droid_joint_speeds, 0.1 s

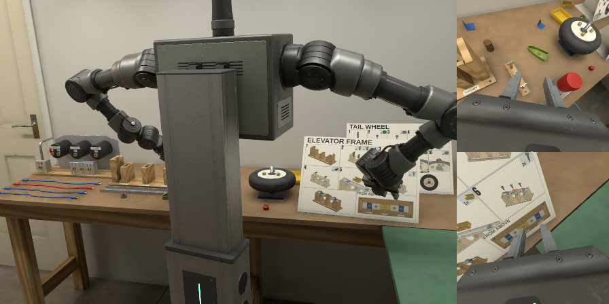R joints 41 67 -119 125 62 -61 -115, 379 -439 916, 66 -24 -71, -34 -94 0, 30. L joints 53 82 -122 128 25 -21 -125, 362 356 961, 65 -38 -66, -50 -86 0, 45. Torso joints 886. Base. Camera -989 -514 1444, 86 43 -27, 43 -90 -5

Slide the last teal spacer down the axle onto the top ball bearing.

[-0.02, 0.00, 0.00, 0.01, 0.05, 0.01, -0.04, 0.72, -0.54, -0.18, -0.23, -0.51, 0.39, 0.79, -0.53, 0.59, 0.000, 0.000, 0.000, 0.00]
